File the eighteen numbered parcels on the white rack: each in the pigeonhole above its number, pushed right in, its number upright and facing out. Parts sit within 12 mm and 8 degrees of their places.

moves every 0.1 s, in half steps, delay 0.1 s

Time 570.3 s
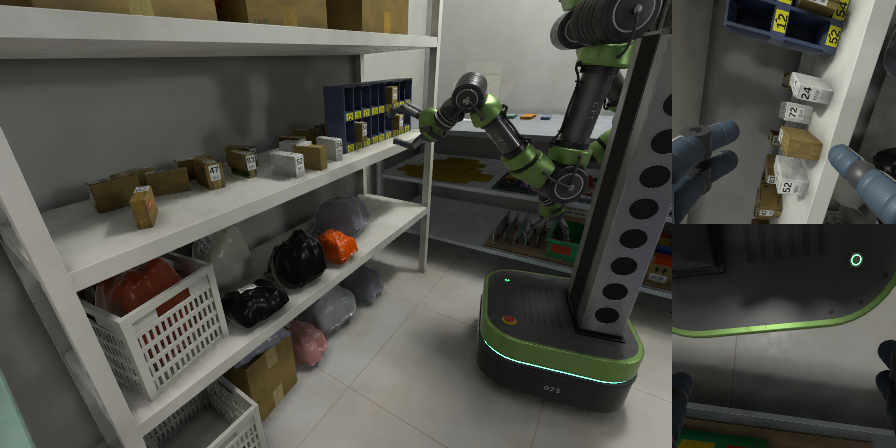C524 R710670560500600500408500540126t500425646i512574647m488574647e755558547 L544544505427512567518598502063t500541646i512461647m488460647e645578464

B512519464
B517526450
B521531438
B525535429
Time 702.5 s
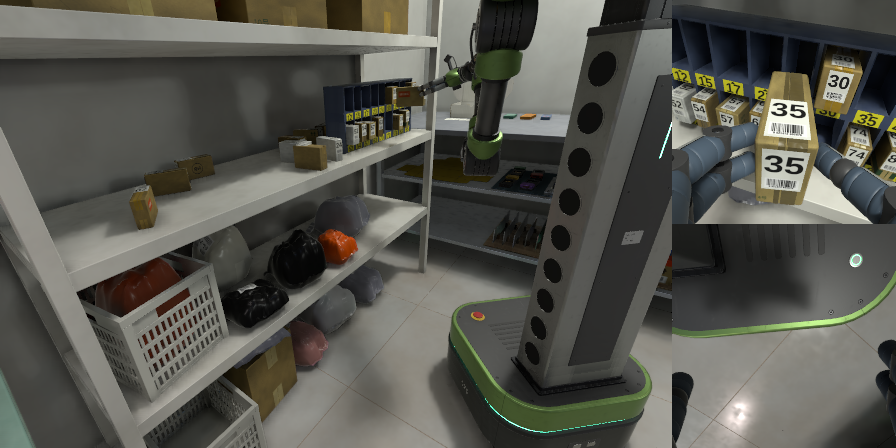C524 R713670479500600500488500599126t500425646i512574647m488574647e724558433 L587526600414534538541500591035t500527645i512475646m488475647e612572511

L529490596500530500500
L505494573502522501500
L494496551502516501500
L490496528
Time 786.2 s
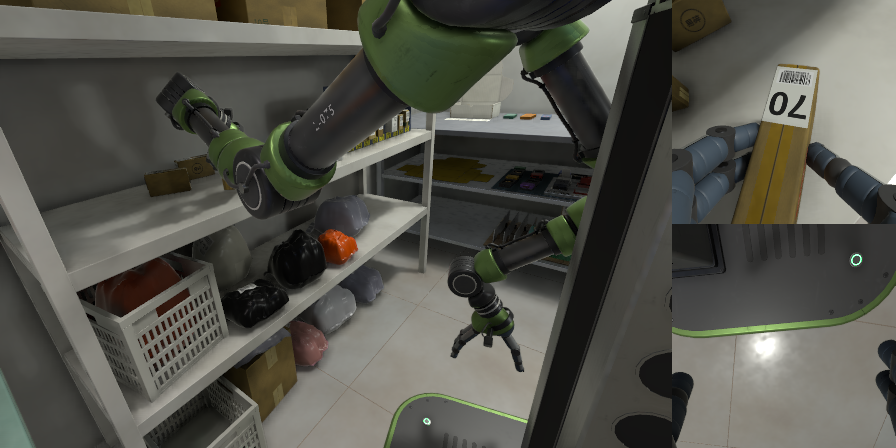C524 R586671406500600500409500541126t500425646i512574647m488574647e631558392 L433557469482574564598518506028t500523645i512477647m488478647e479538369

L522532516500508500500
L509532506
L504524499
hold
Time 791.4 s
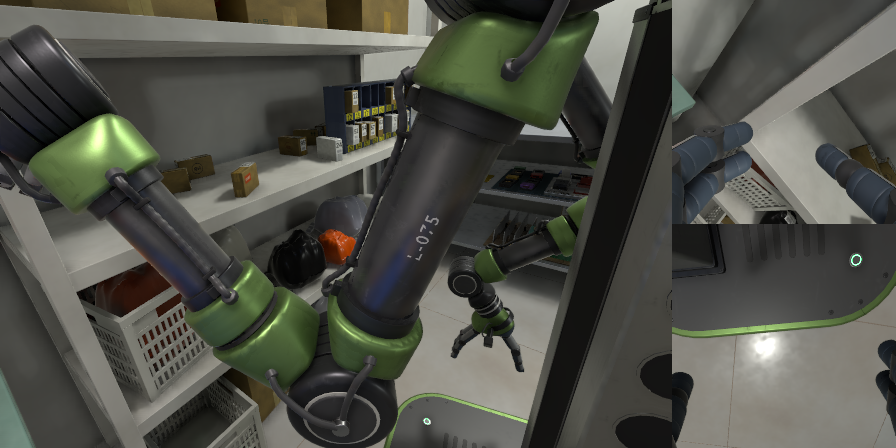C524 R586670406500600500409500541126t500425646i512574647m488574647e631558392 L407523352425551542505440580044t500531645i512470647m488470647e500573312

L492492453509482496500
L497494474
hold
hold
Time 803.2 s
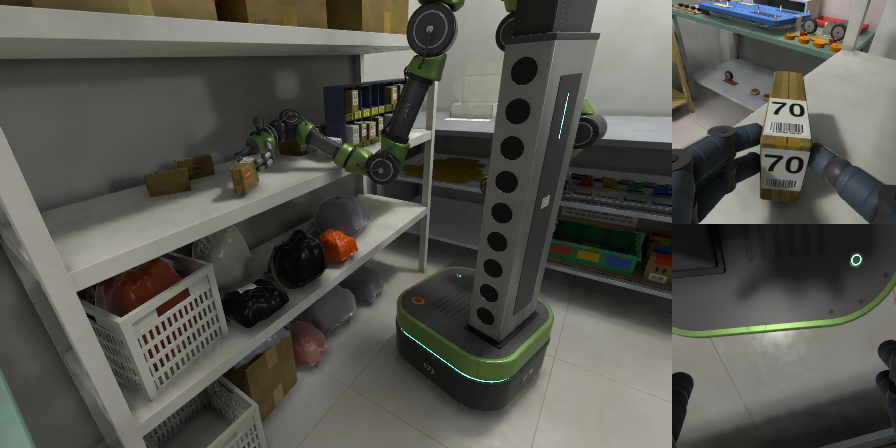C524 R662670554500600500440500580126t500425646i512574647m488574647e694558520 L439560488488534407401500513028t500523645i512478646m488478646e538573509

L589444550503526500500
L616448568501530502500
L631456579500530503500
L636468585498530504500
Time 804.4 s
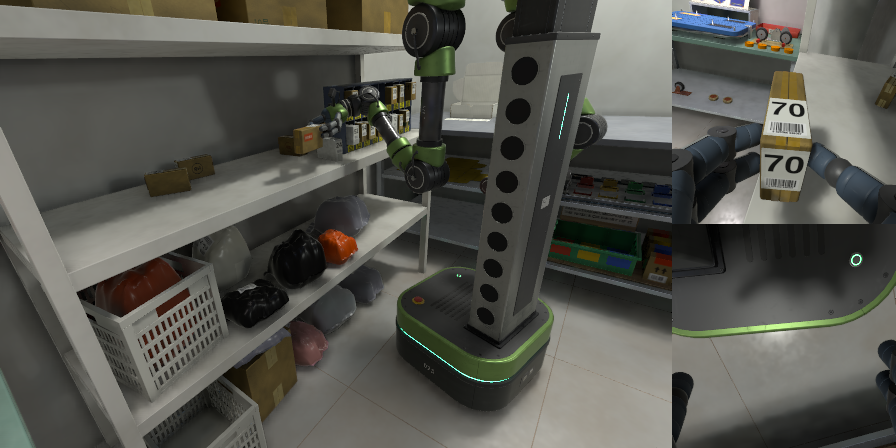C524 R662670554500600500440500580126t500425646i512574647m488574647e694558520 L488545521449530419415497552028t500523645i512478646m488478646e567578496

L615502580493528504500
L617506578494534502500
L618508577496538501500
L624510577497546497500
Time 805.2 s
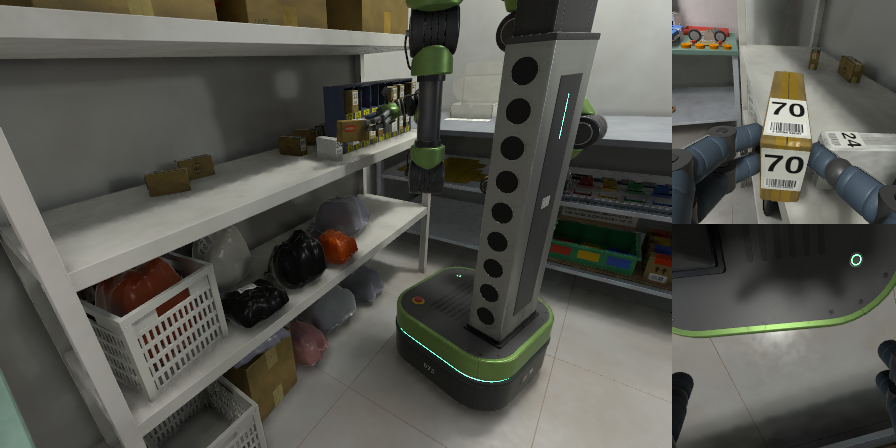C524 R662670554500600500440500580126t500425646i512574647m488574647e694558520 L527547548418526449447500585028t500523645i512478646m488478646e565578491

L625516584502574490500
L626516589502580490500
L624516593503582492500
L623514597502584493500
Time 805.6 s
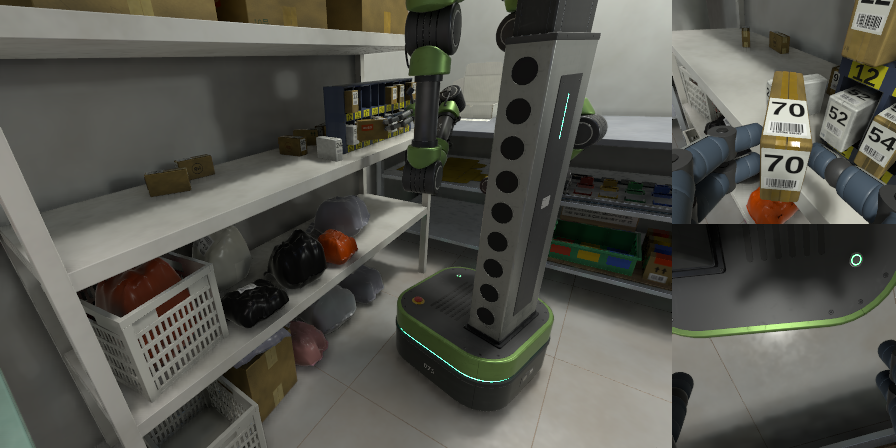C524 R662670554500600500440500580126t500425646i512574647m488574647e694558520 L547550563406531486486501599028t500523645i512478646m488478646e562578492

L618514601502584493500
L604512603500580494500
L588512603500572494500
L562510600500558497500
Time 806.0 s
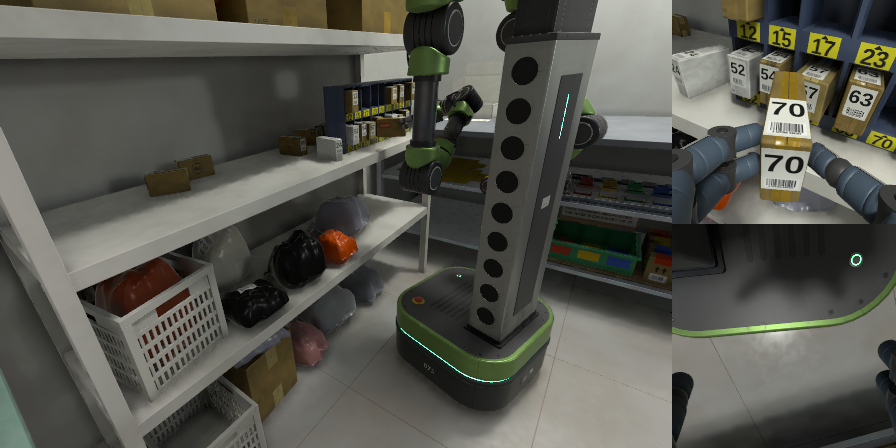C524 R662670554500600500440500580126t500425646i512574647m488574647e694558520 L567552580411534531533500594028t500523645i512478646m488478646e561578493

L539508593500544500500
L518506575501530502500
L504502555501520502500
L499502533
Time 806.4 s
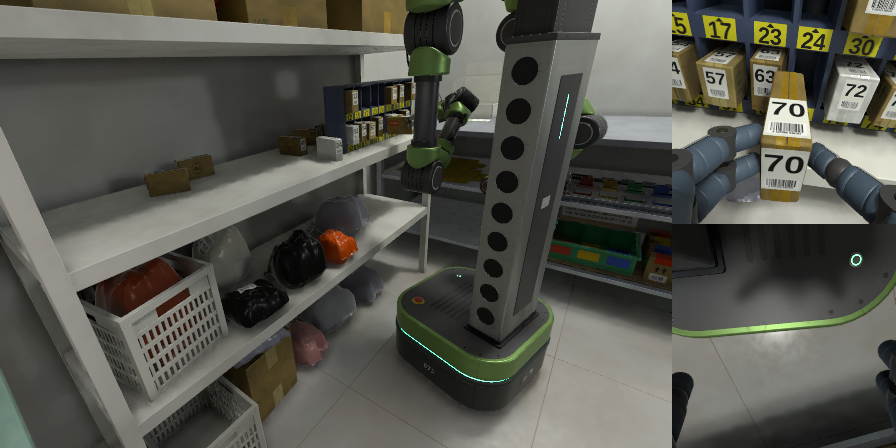C524 R662670554500600500440500580126t500425646i512574647m488574647e694558520 L576553596423535554558500582028t500523645i512478646m488478646e563578494

L498500515500506500500
hold
hold
hold
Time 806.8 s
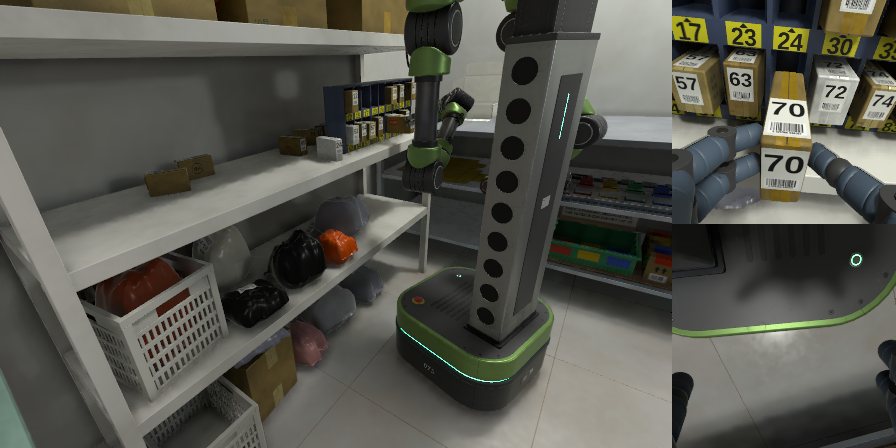C524 R662670554500600500440500580126t500425646i512574647m488574647e694558520 L576553600426534558562500579028t500523645i512478646m488478646e563578494

hold
hold
L497500500
L497502500
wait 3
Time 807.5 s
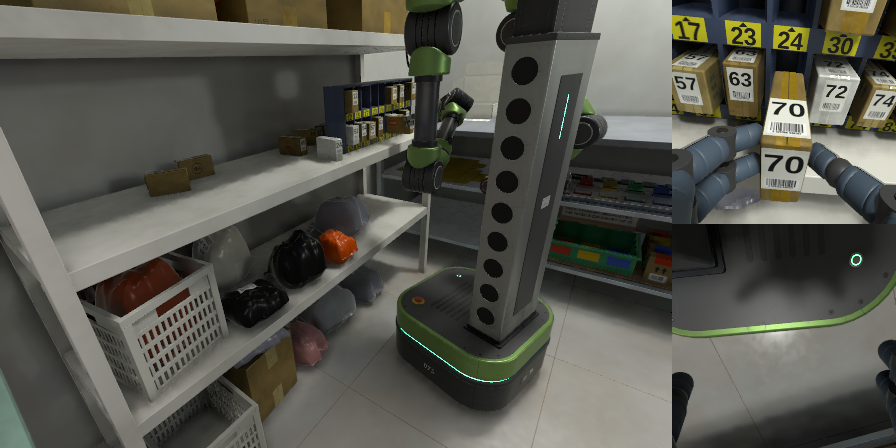C524 R662670554500600500440500580126t500425646i512574647m488574647e694558520 L575554601426534558562500578028t500523645i512478646m488478646e563578494

L490500506
L479500516
L467500523
L461500529
L460500530
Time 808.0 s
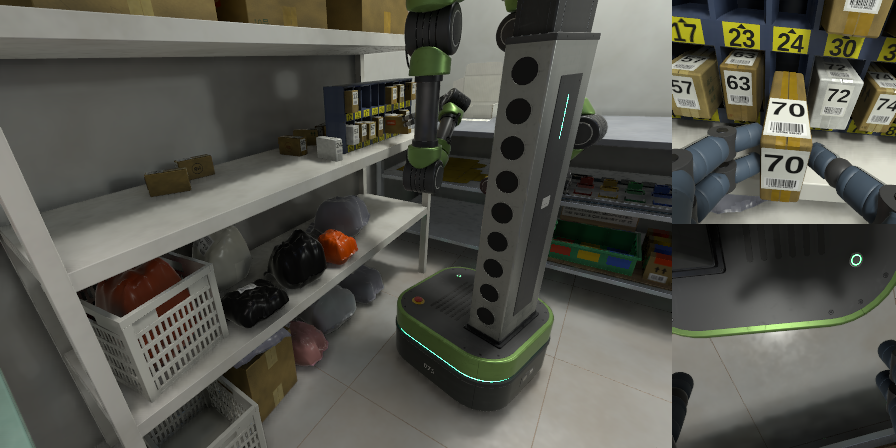C524 R662670554500600500440500580126t500425646i512574647m488574647e694558520 L573554603426534558562500578028t500523645i512478646m488478646e563578494

L460502530
L460502530
L458504531
L457506533
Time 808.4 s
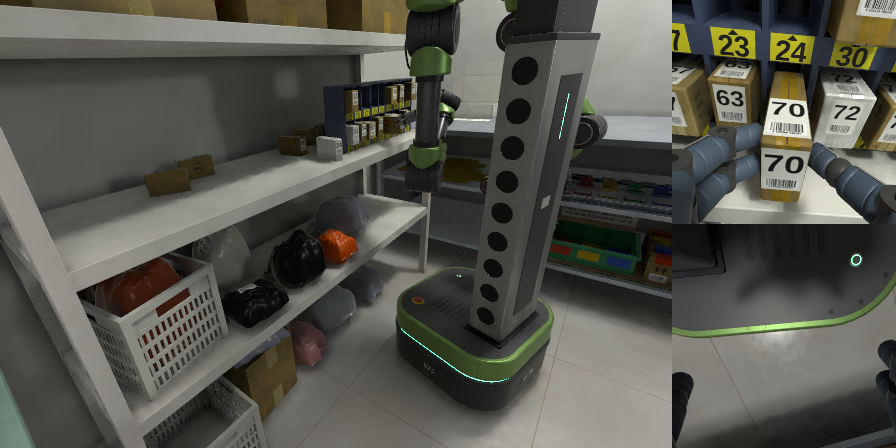C524 R662670554500600500440500580126t500425646i512574647m488574647e694558520 L566554608426534558562500578028t500523645i512478646m488478646e565578494

L458508534
L463510530
L469508525
hold
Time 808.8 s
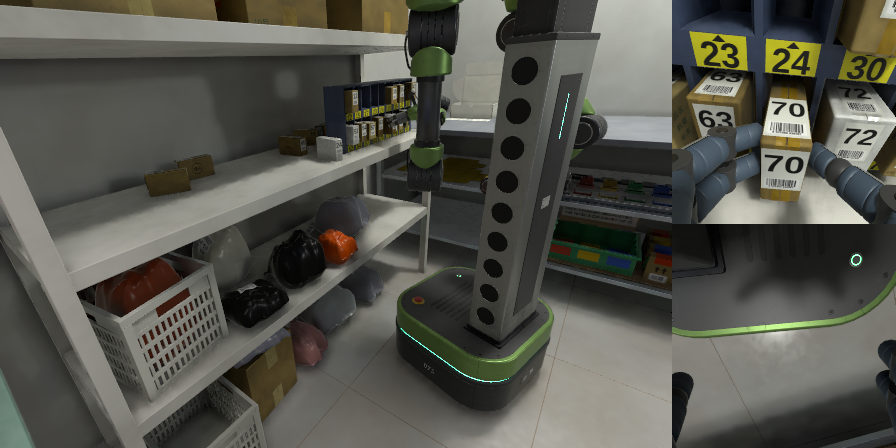C524 R662670554500600500440500580126t500425646i512574647m488574647e694558520 L559555613426535558562500578028t500523645i512478646m488478646e566578496

L490502506
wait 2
Lt500494499i500506499m500506499
Lt500498500i500502500m500502500
Lt500501500i500499500m500499500
Lt500502500i500498500m500498500
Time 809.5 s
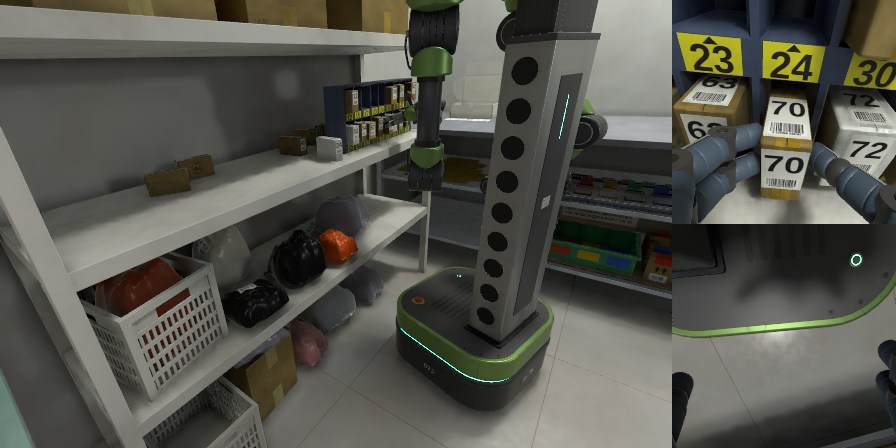C524 R662670554500600500440500580126t500425646i512574647m488574647e694558520 L557556615426534558562500578028t500523645i512478646m488478646e566578497

Lt500502500i500497500m500497500
L497500500t500502500
hold
Lt500500499i500498500
L502500499
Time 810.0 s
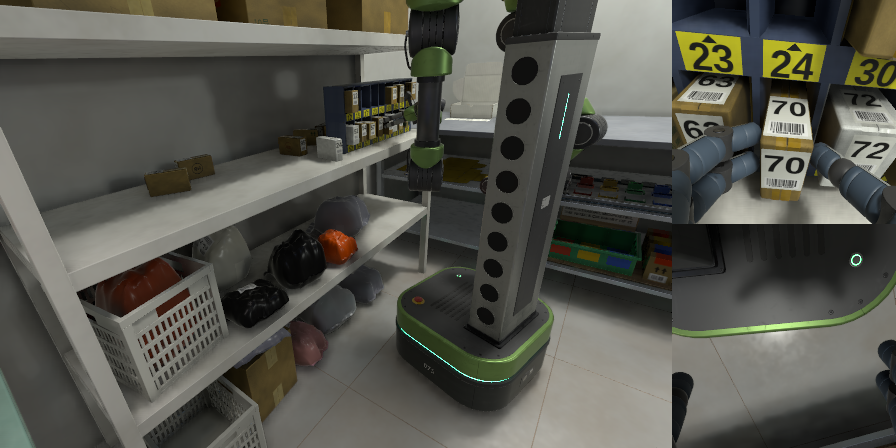C524 R662670554500600500440500580126t500425646i512574647m488574647e694558520 L557556615426534558562500578033t500526645i512476646m488475647e566579497

L514500488
L528500478
L537500470t500501501m500499500
L537500473
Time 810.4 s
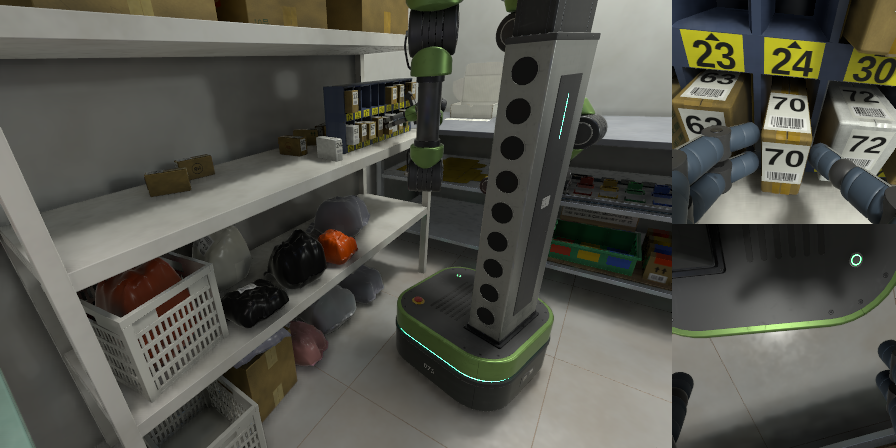C524 R662670554500600500440500580126t500425646i512574647m488574647e694558520 L558556615426534558562500578034t500526644i512474646m488475647e566578496

L533504492t500502501i500499500
L530510513m500499500
L525514529500502500500
L518514532
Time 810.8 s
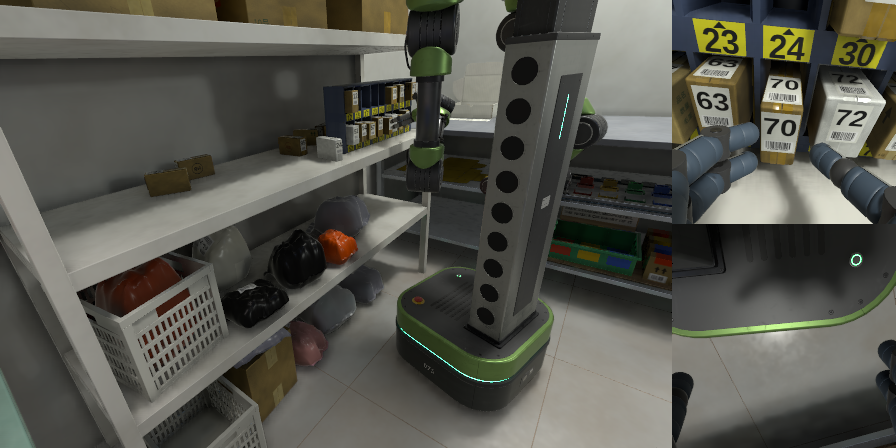C524 R662670554500600500440500580126t500425646i512574647m488574647e694558520 L564557611426534558562500578036t500527645i512474646m488474647e565578496

L501510528
L486504526
L476500524
L475498520
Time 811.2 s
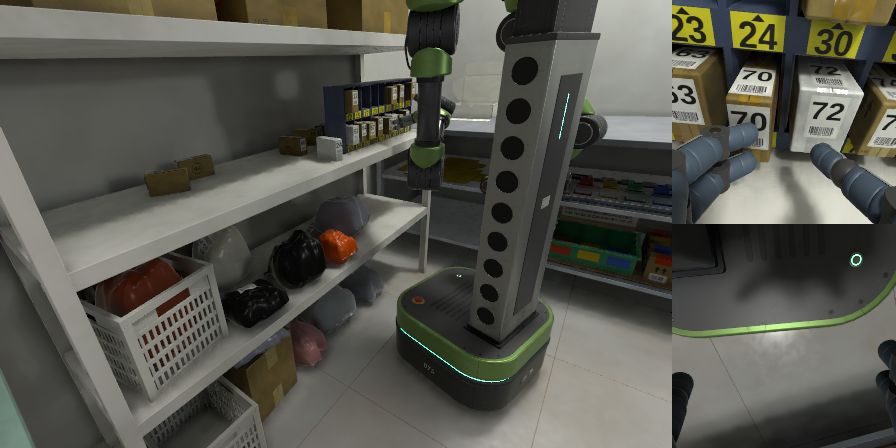C524 R662670554500600500440500580126t500425646i512574647m488574647e694558520 L566559617427534559563500578037t500527645i512474646m488474647e567579499

L481498514
L490500506
hold
Li500499501
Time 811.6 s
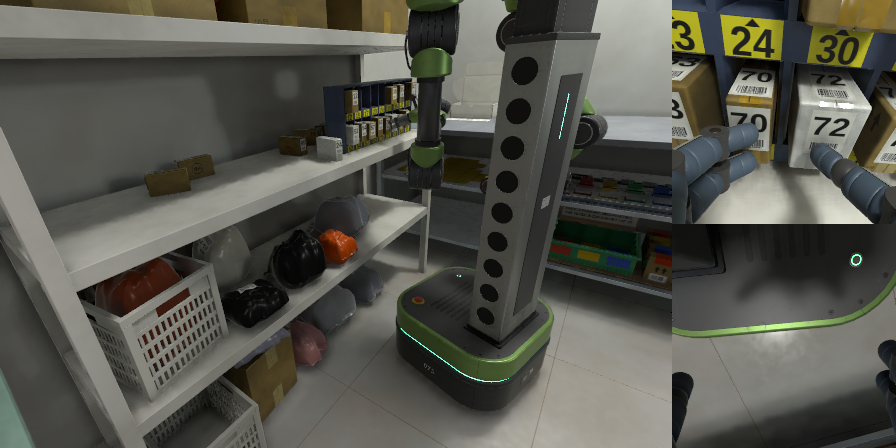C524 R662670554500600500440500580126t500425646i512574647m488574647e694558520 L563559619427534559563500578037t500527645i512474646m488474647e567578500

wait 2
L508500493t500505501i500493502m500495500
L519500486499502498500i500492502
L525500480495506491500t500505500i500492501
L525502480491510484500i500498500
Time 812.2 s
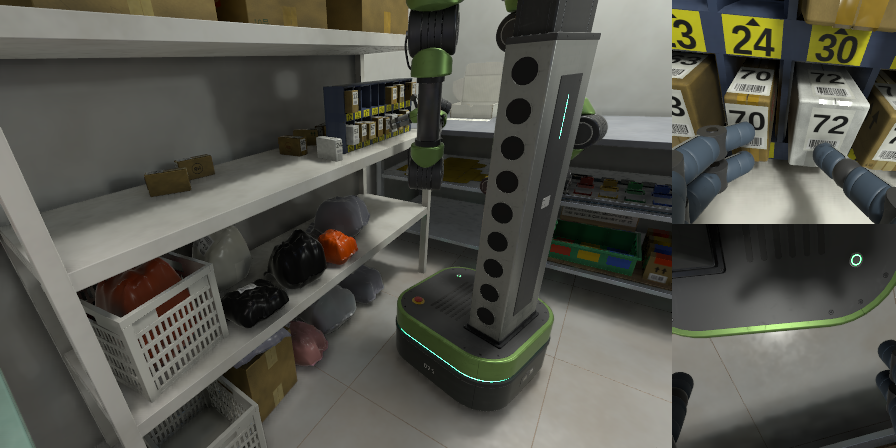C524 R662670554500600500440500580126t500425646i512574647m488574647e694558520 L564559619427534559563500578043t500531646i512469647m488471647e567578500

L521504481482518471500i500501499
L521508484477524459500
L518508487472532450500
L512510489471534446500
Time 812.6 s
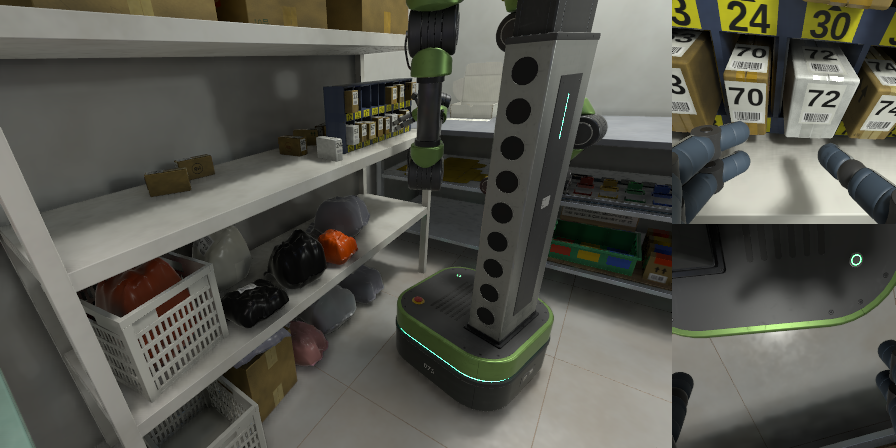C524 R662670554500600500440500580126t500425646i512574647m488574647e694558520 L568560616438549561569497572048t500533645i512468647m488469647e567578500

L505508490474536446500
L498508489475536447500
L490504480479538446500
L482500471482538446500
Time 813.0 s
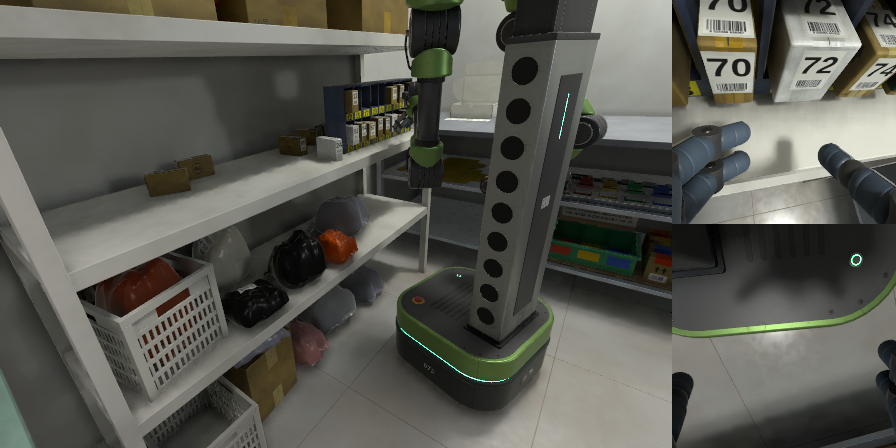C524 R662670554500600500440500580126t500425646i512574647m488574647e694558520 L570562614469573561579484559048t500533645i512468647m488469647e567578503

L473492454488536447500
L467486441492534448500
L461480422496532450500
L459476411499530450500
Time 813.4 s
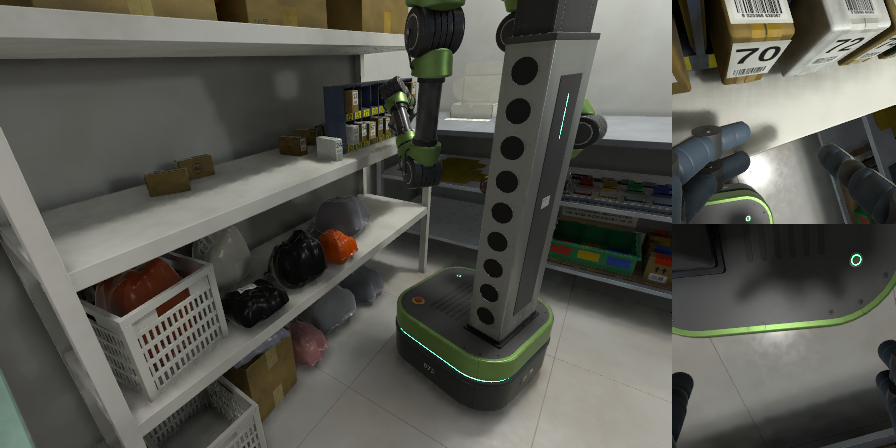C524 R662670554500600500440500580126t500425646i512574647m488574647e694558520 L567562607506582557582464544048t500533645i512468647m488469647e565578504

L459472408501526456500
L463470413504522462500
L467470420502518469500
L471472424502514475500
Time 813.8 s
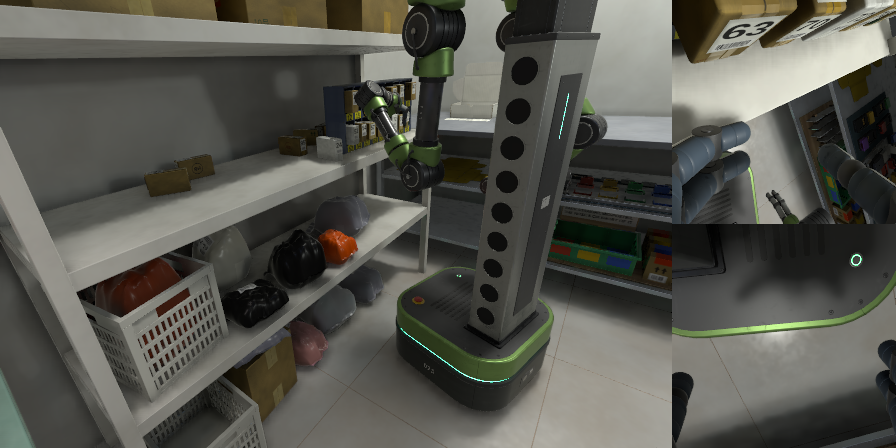C524 R662670554500600500440500580126t500425646i512574647m488574647e694558520 L561557593536576554576443531048t500533645i512468647m488469647e565578501

L476476439501512480500
L484482455501508486500
L493490474
L498496489
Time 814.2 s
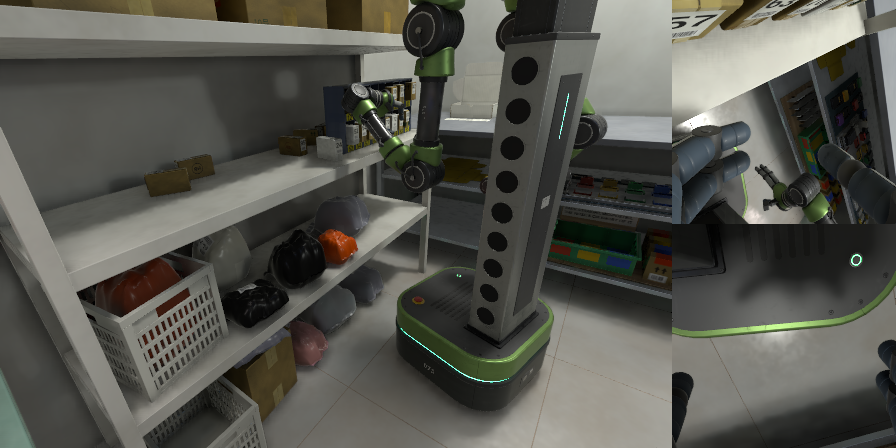C524 R662670554500600500440500580126t500425646i512574647m488574647e694558520 L557553582548570553570433525048t500533645i512468647m488469647e565578500

hold
hold
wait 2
R500496500 L500496500
R500484500e500484500 L500484500e500484500
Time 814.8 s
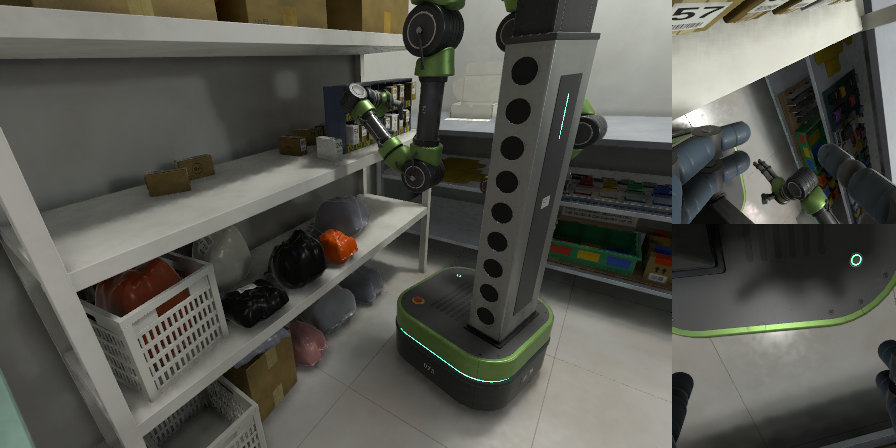C524 R662670554500600500440500580126t500425646i512574647m488574647e694558520 L556552580550569552569432524048t500533645i512468647m488469647e565578500

R500466500e500466500 L500466500e498466501
R500446500e502448499 L500446500e497450503
R502436499e503442497 L500436500e494446505
R502438499e503442497 L502438499e495446504
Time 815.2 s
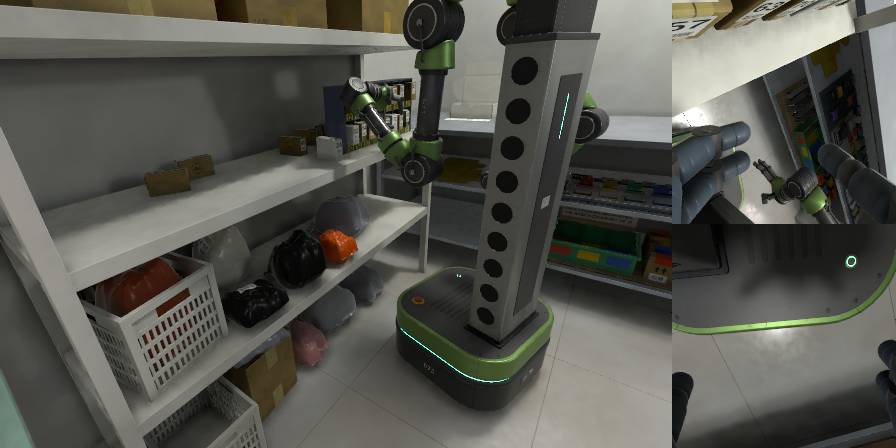C524 R662664554500600500440500580126t500425646i512574647m488574647e694553520 L556546580550569552569432524048t500533645i512468647m488469647e564574500

R502442499e502444499 L502442499e497446503
R500448500e500448500 L502448499e500446500
R500450500e498450501 L500450500e502448499
R500462500e494454505 L500462500e508448493
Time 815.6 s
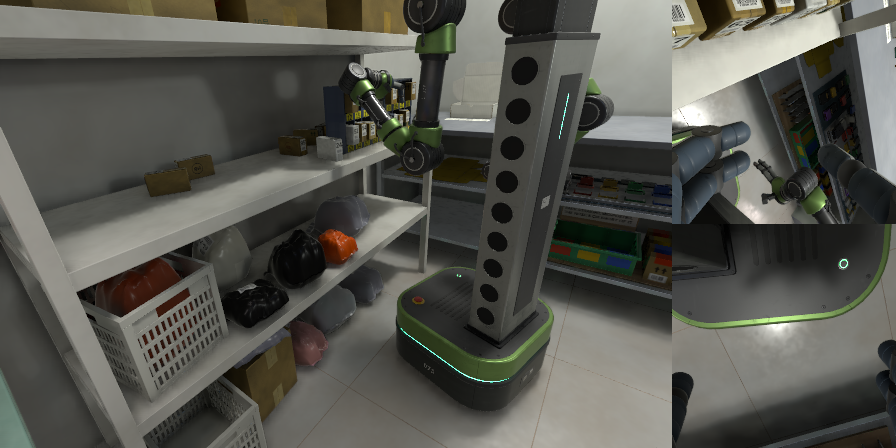C524 R662654554500600500440500580126t500425646i512574647m488574647e695544519 L556536580550569552569432524048t500533645i512468647m488469647e564565501

L500478500
R500492500
hold
hold
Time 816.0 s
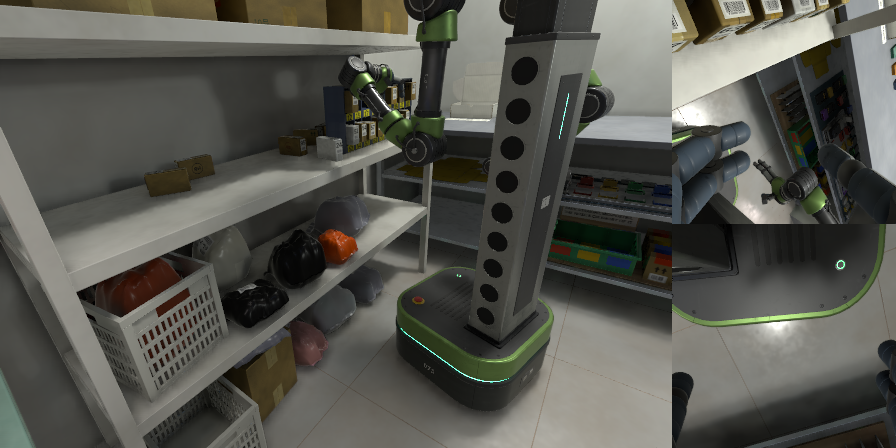C524 R662651554500600500440500580126t500425646i512574647m488574647e694538520 L556533580550569552569432524048t500533645i512468647m488469647e565559500

hold
L499496498
L489492491500498497500
L473488481502494493500
L450478464502490487500
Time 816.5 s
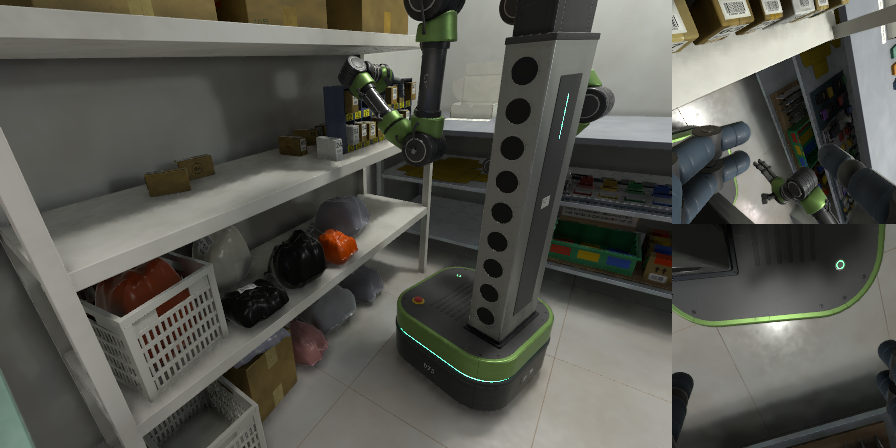C524 R662651554500600500440500580126t500425646i512574647m488574647e694538520 L556532580550569552569432524048t500533645i512468647m488469647e565559500

L427470450504484483500
L412462439505480482500
L401462436504476480500
L398462438504474480500
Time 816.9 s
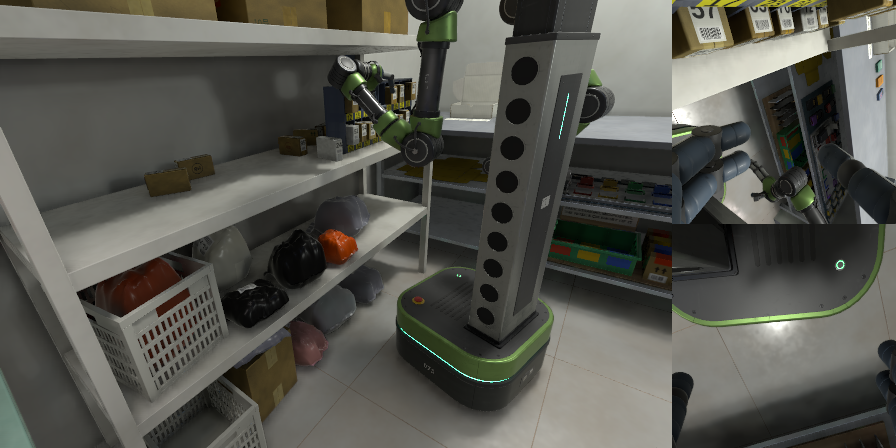C524 R662651554500600500440500580126t500425646i512574647m488574647e694538520 L547529574552565556562427527048t500533645i512468647m488469647e563559500

L393464445504472480500
L391466458506472479500
L389468470506472479500
L386470489504474480500
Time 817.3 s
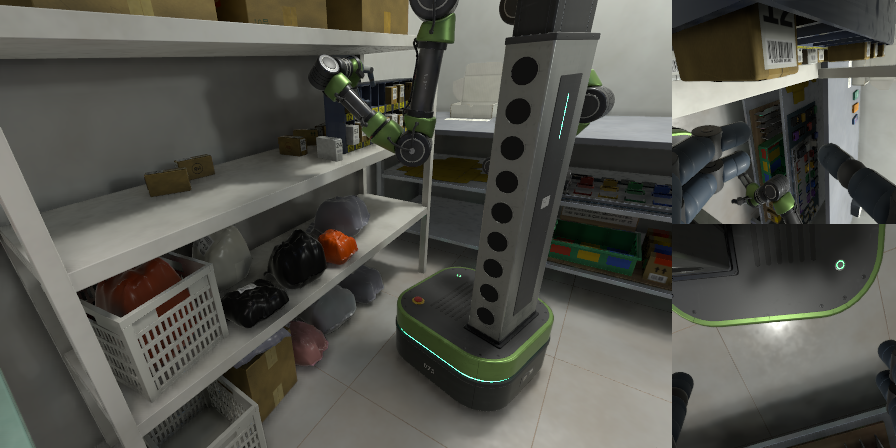C524 R662651554500600500440500580126t500425646i512574647m488574647e694538520 L528521564549556567547418534048t500533645i512468647m488469647e557558501

L384472504504474483500
L385478524502476485500
L390482538501476486500
L397490553498478489500
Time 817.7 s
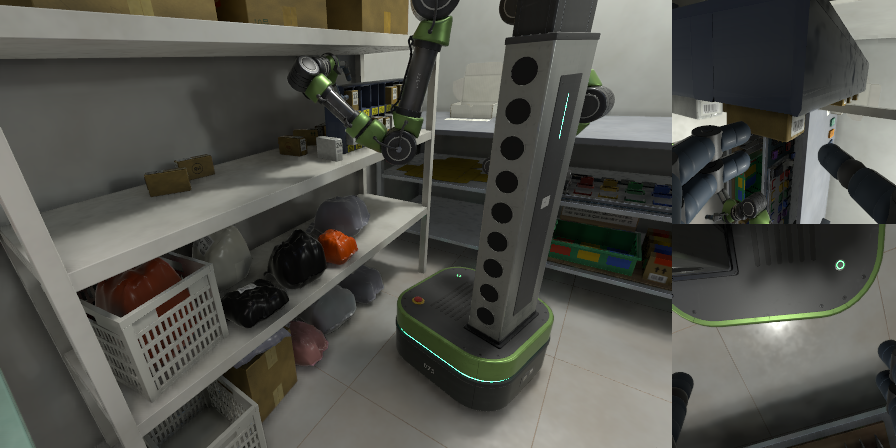C524 R662651554500600500440500580126t500425646i512574647m488574647e694538520 L508517563544549575532413538048t500533645i512468647m488469647e545556502

L404498563495478491500
L413508571490478495500
L421516577487478498500
L431528585483480502500
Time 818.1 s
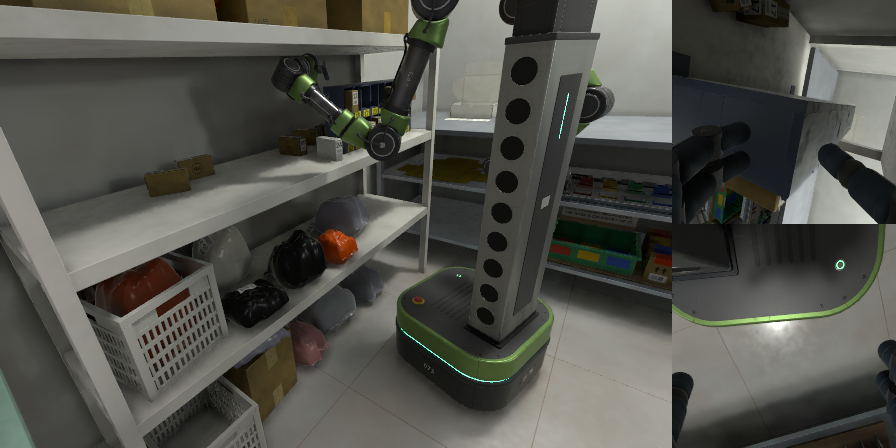C524 R662651554500600500440500580126t500425646i512574647m488574647e694538520 L491516573538548579522412543048t500533645i512468647m488469647e535553505

L440538590479482503500
L452548593474482504500
L459554595471482507500
L465558597467484508500
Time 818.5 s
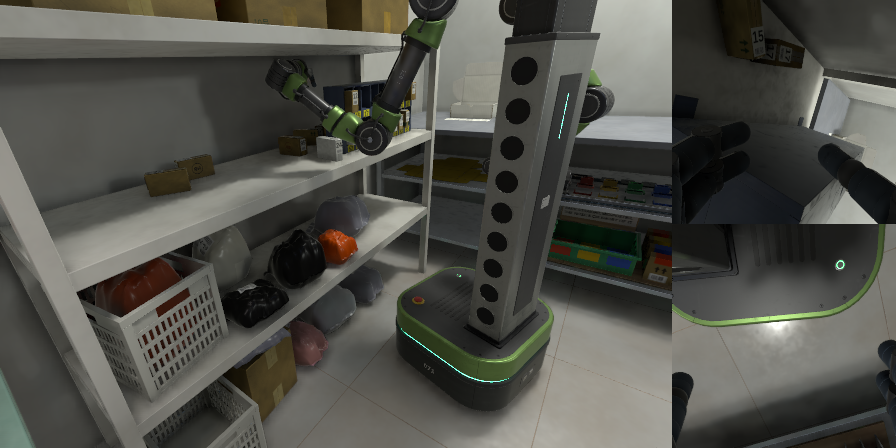C524 R662651554500600500440500580126t500425646i512574647m488574647e694538520 L479522587530557577517418555048t500533645i512468647m488469647e529550511

L470562599465484509500
L475564599464484510500
L480566598461484513500
L483566595458484513500
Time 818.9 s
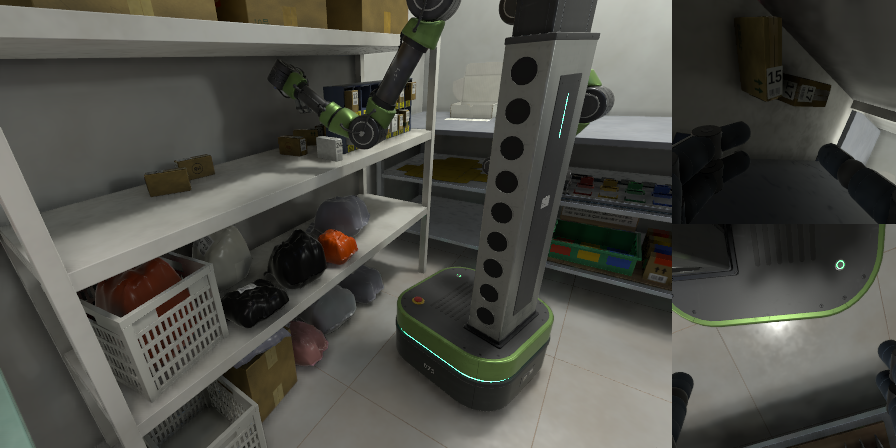C524 R662651554500600500440500580126t500425646i512574647m488574647e694538520 L473533603521572566514431571048t500533645i512468647m488469647e525547519

L487568591457484514500
L491564580458486513500
L493558568461486513500
L497544548470490511500
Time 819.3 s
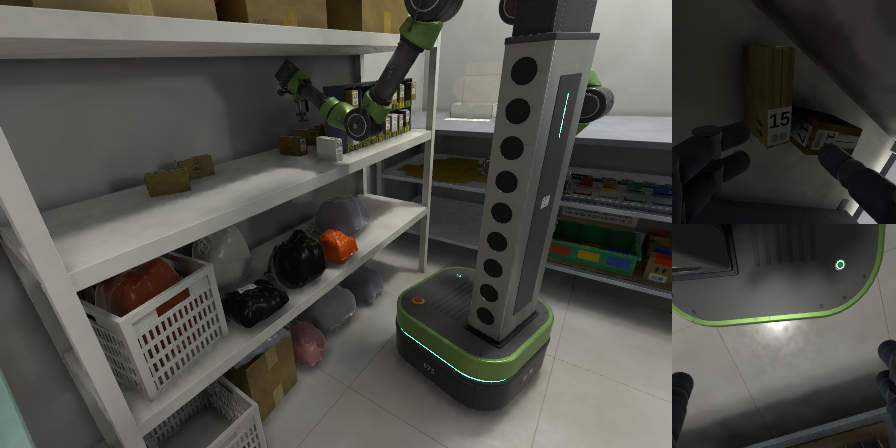C524 R662651554500600500440500580126t500425646i512574647m488574647e694538520 L470543617512585551511448585048t500533645i512468647m488469647e524542530

L499530533478492509500
L500516516488496505500
hold
hold
